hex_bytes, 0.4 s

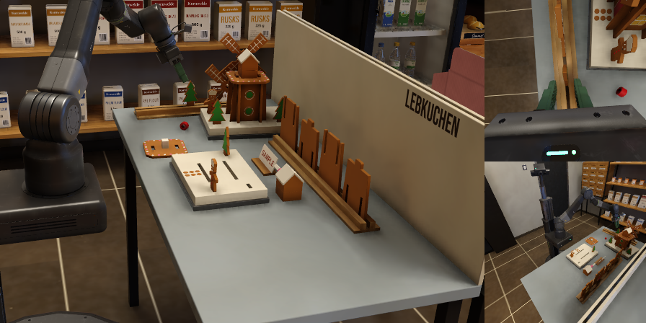R -172 645 2150, 42 90 14, 32 0 -95, 30. Base. Camera 775, 2 40 91, 100 -4 0

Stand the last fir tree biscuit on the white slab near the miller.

7FA80CA358157F87F1CDF800800800
